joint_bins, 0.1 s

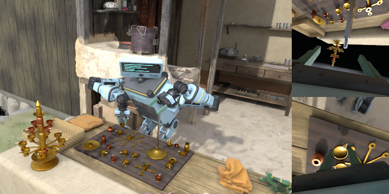R joints 137 7 -98 110 99 -80 62, 381 38 72, 0 0 -100, -64 77 0, 38. L joints 88 102 -19 119 112 -61 3, 464 408 344, 74 -34 -58, 41 91 0, 110. Torso joints 277. Base. Camera 1494 1248 900, -70 -62 -34, -67 74 5

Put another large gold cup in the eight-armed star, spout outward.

127 126 129 126 127 127 113 67 128 128 128 128 128 128 128 255 128 128 128 128
